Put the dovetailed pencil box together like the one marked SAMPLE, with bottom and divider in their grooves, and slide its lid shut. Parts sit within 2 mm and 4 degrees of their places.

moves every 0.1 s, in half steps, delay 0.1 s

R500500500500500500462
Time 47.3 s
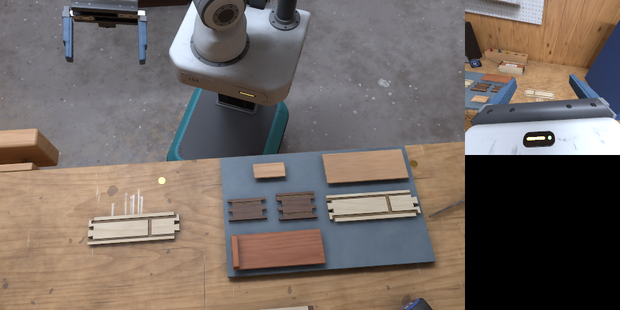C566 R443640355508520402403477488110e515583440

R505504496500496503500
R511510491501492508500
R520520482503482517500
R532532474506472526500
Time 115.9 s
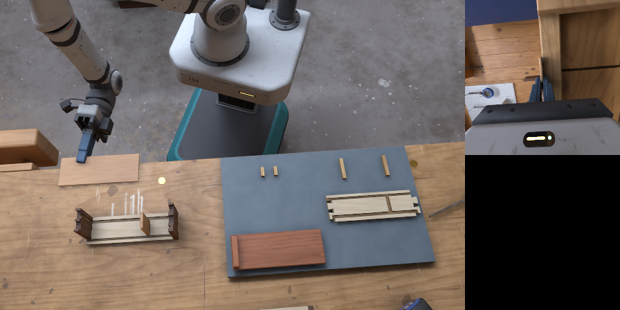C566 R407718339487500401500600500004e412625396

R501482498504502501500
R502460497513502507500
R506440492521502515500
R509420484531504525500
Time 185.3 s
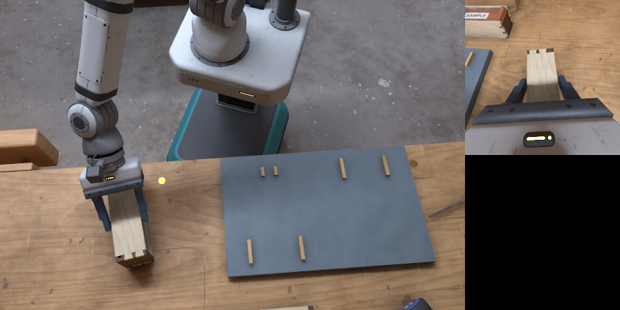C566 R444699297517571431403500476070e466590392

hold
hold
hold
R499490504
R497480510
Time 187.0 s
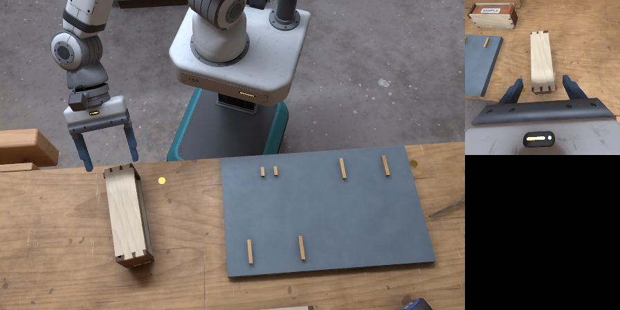C566 R437687325517571431403500476082e474582415

hold
hold
hold
hold
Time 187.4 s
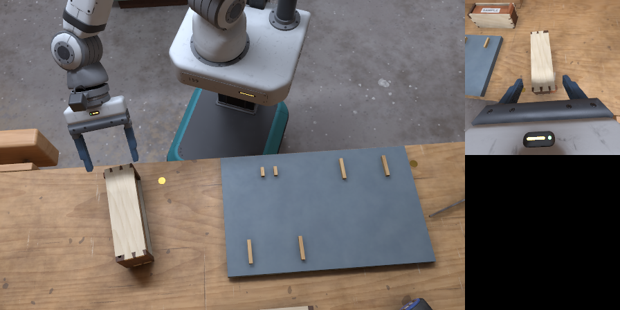C566 R437687325517571432403500476082e474582415

hold
hold
hold
hold
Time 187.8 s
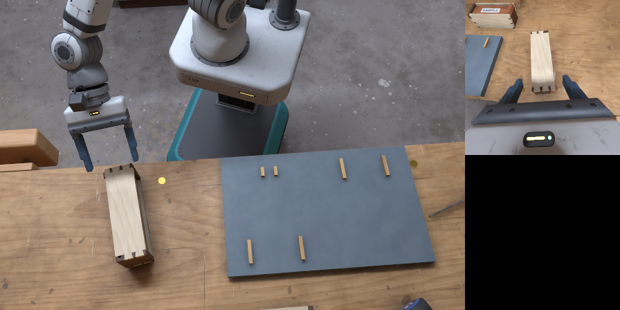C566 R437687325517571432403500476082e474582415

done
